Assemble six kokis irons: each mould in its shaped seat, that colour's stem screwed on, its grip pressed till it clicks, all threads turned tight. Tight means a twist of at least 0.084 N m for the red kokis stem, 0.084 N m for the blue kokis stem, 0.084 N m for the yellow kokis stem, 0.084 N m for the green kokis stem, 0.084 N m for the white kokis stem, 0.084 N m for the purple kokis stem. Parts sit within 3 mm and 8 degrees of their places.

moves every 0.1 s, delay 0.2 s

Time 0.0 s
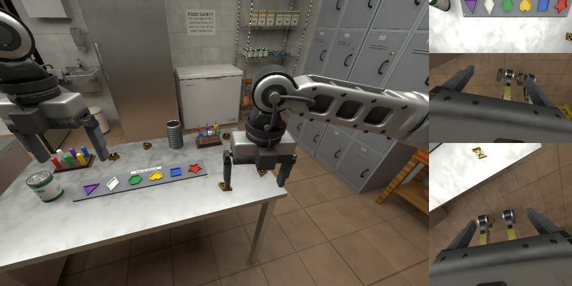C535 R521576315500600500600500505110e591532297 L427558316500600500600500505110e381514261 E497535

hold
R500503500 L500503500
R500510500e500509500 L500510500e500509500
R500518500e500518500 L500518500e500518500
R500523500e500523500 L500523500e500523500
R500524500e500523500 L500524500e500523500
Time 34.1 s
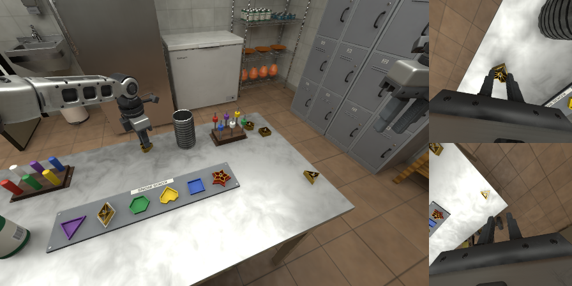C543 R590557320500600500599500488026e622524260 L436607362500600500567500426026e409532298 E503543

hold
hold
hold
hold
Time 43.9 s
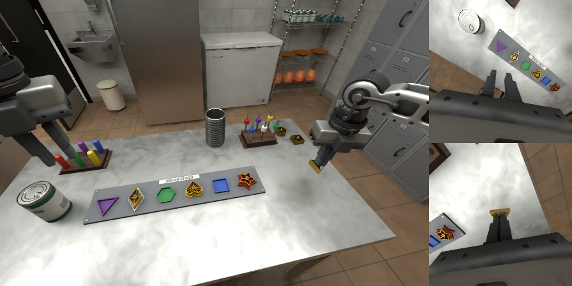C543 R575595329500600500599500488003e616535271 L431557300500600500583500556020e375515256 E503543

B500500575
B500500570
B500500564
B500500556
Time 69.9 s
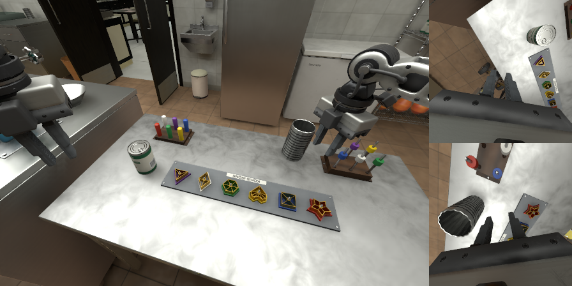C543 R576582333500600500534500406035e614533273 L432557300500600500583500556020e375515257 E503543

R554494512500493499500
R554495512500493499500
R552495512500493500500
R546496510500493500500
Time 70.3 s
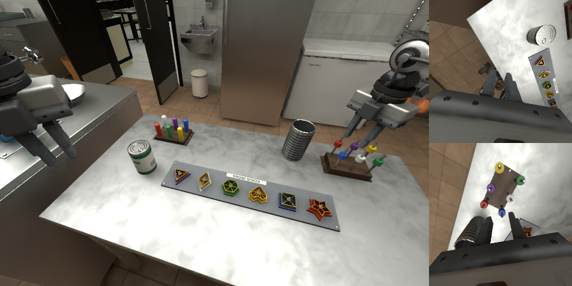C543 R599580338500600500543500410035e617531269 L432557300500600500583500556020e375515257 E503543

R538499508501494499500
R525505506501495499500
R513509504500496499500
R505507502500497499500
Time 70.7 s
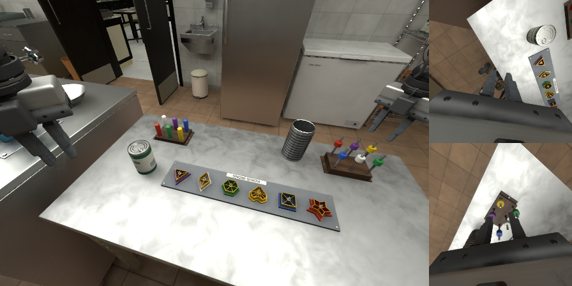C543 R617579342500600500551500414035e617530270 L432557300500600500583500556020e375515257 E503543

hold
R500500500500500500500
hold
hold
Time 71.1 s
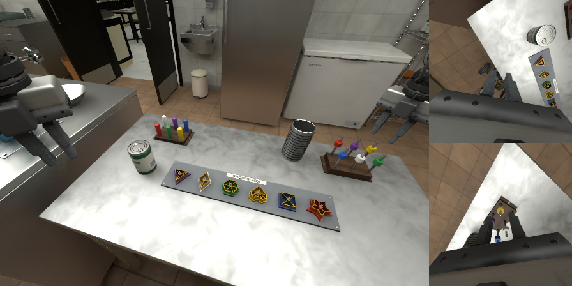C543 R620581343500600500554500416035e616531271 L432557300500600500583500556020e375515257 E503543

R499509500
R499518500
R500523499
R500522499
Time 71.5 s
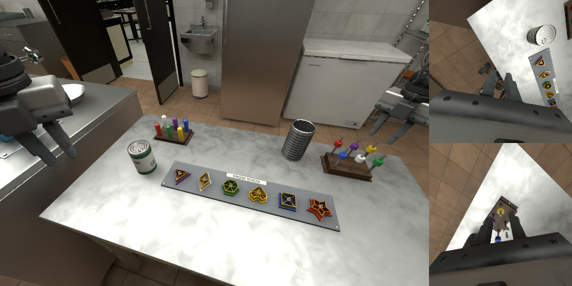C543 R619584343500600500554500416035e616531271 L432557300500600500583500556020e375515257 E503543

R500520500
R500516500
R500511500
R500507500
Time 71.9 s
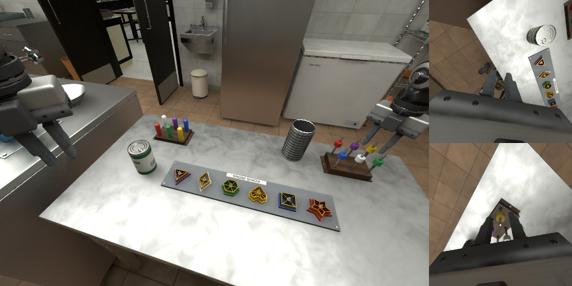C543 R619593342500600500554500416035e616535271 L432557300500600500583500556020e375515257 E503543

hold
hold
R500500500500500500465
hold
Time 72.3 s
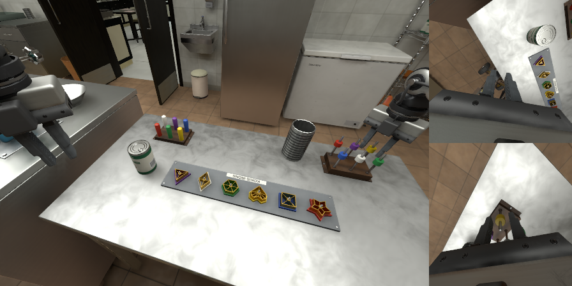C543 R619595342500600500554500416035e616536271 L432557300500600500583500556020e375515257 E503543

hold
hold
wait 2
R499490500
R499478500
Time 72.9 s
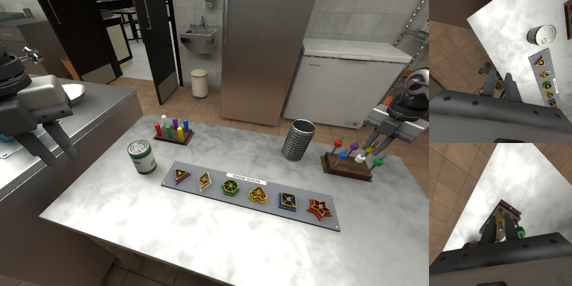C543 R619595342500600500554500416018e616536271 L432557300500600500583500556020e375515257 E503543

R500463500
R500453500500499501500
R496447499500493500500
R490448497500487500500
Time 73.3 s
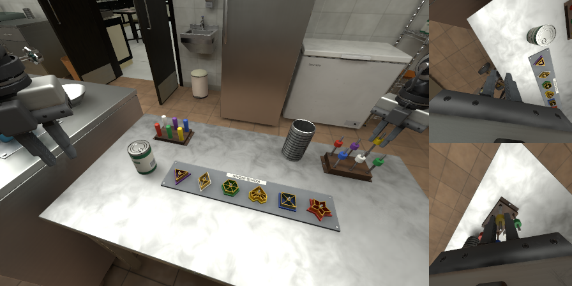C543 R619584342500600500554500416018e616533270 L432557300500600500583500556020e375515257 E503543

R475460492500481500500
R459475487500476500500e504491493
R450490483500474500500e505494492
R447501482499474500500e503499495
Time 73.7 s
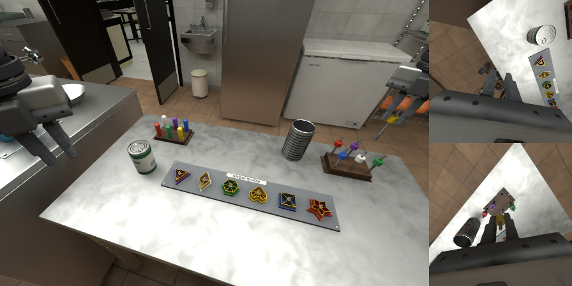C543 R611565340500600500571500430018e616526270 L432557300500600500583500556020e375515257 E503543

R447509482499474501500
R447512483499474501500
R446512483500474501500
R446512483500474501500
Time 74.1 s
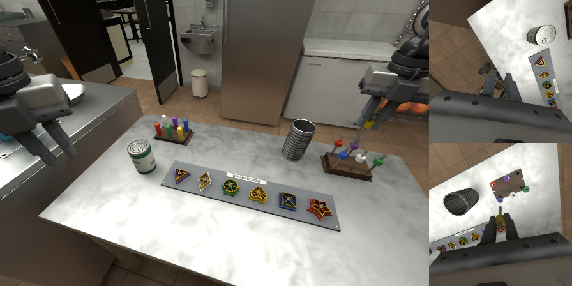C543 R589565332500600500593500462018e618525268 L432557300500600500583500556020e375515257 E503543

R446512482500473500500
R447512482499474500500
R447512483499474501500
R447512483500474501500
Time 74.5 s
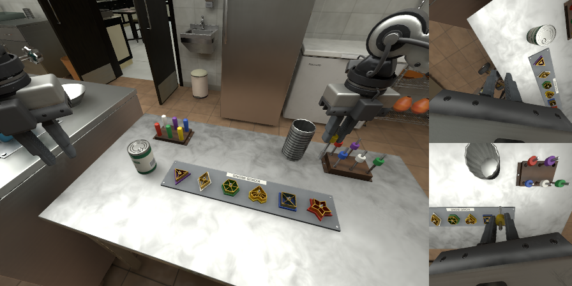C543 R566570325501600500600499501018e615527272 L432557300500600500583500556020e375515257 E503543

R447511483500474500500e479502523
R449511483500474500500e475500524
R455511485500474501500
R464511488500475501500
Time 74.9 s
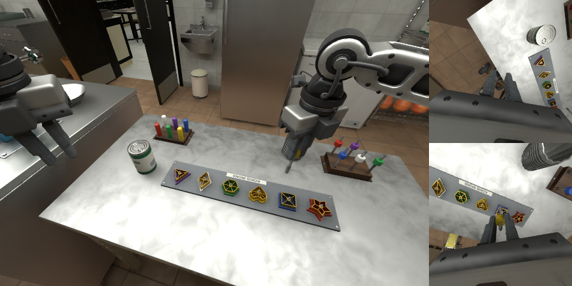C543 R544575317501600500592499539018e607529281 L432557300500600500583500556020e375515257 E503543

R477512493500479500500
R488512497500483500500
R496508499500490500500
R499503499
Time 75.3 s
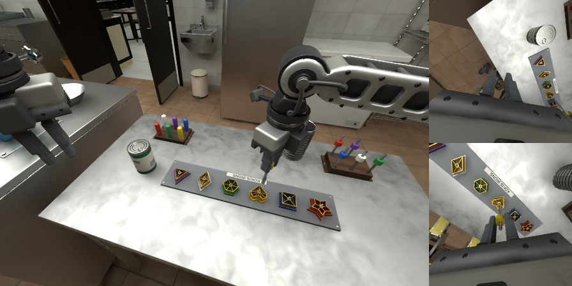C543 R531580313500600500574500568018e599530288 L432556300500600500583500556020e375515257 E503543

hold
hold
R500505501500495500500
R500511501500490500500
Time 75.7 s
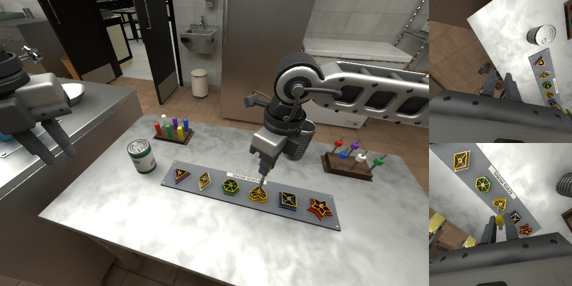C543 R530581312500600500570500572018e598531289 L432556300500600500583500556020e375515257 E503543

R501513500500488500500
R501512500500487500500
R501510500500487500500
R500509500500489500500
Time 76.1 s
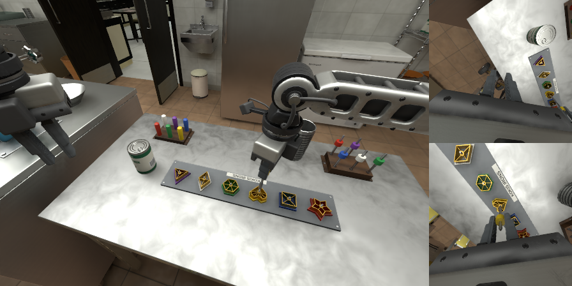C543 R530585313500600500559500581018e598533289 L432556300500600500583500556020e375515257 E503543

R500506500500493500500
R500504500500501500500
R500502500500523500500
R500502500500544500500
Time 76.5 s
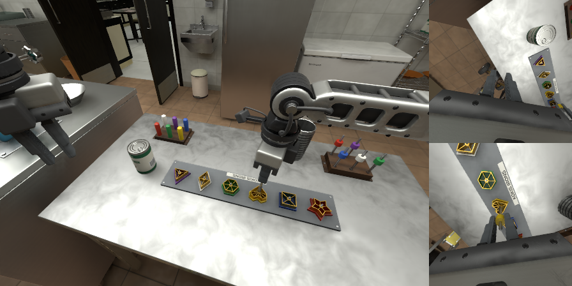C543 R530588313500600500547500588018e598535289 L432556300500600500583500556020e375515257 E503543

R500502500500555500500
R500502500500557501500
R500502501500557501500
R500502500500558501500e501500499
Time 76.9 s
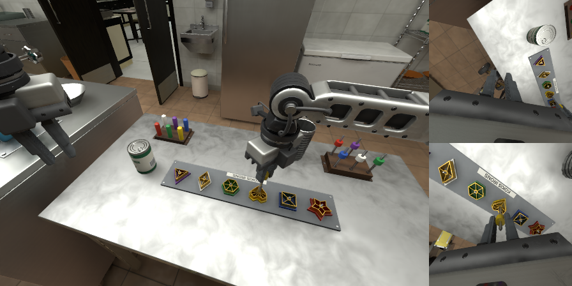C543 R530589313501600500590499543018e598535289 L432556300500600500583500556020e375515257 E503543

R500502500500558500500
R500502500500558500500
R500502500500557500500
R500502500501557500500
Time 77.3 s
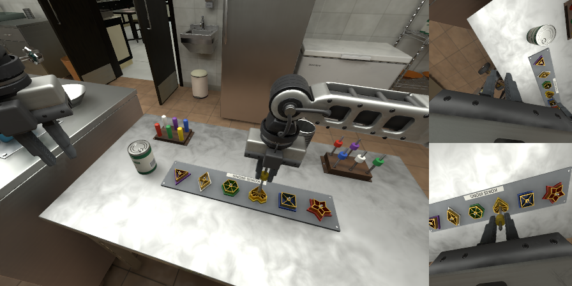C543 R530589313500600500593500462018e598536289 L432557300500600500583500556020e375515257 E503543

R500502500501557500500
R500502500500558500500
R501502501500558500500
R501502500501557500500
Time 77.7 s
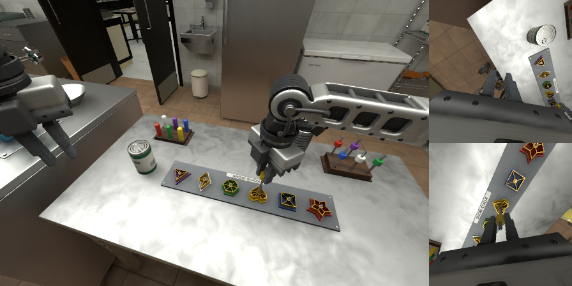C543 R530589313500600500535500406018e598538289 L432557300500600500583500556020e375515257 E503543

R501502500501557500500e501501499
R501502500500557500500
R501502500500558500500
R500502500500558499500
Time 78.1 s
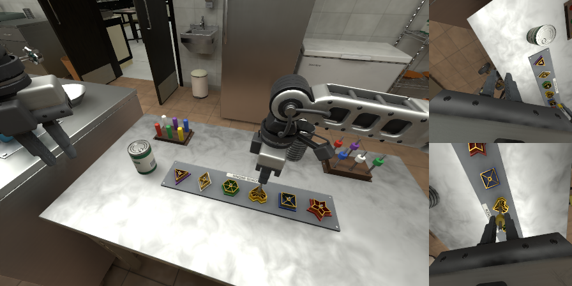C543 R530589313500600500454500411018e598539288 L432557300500600500583500556020e375515257 E503543

R500502500500557499500
R501502500500557500500
R501502500500557500500
R501502500500558500500e499502500
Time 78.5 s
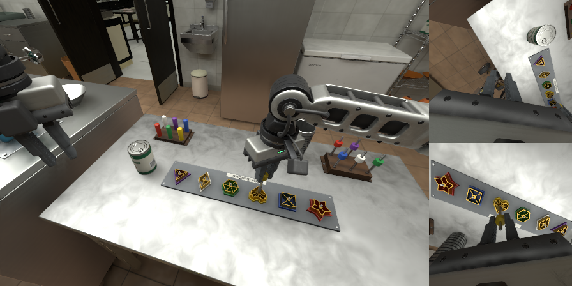C543 R530589313500600500403500475018e597540288 L432557300500600500583500556020e375515257 E503543

R500502500500558499500
R500502499500557499500
R500502499500557500500
R500503500500557500500
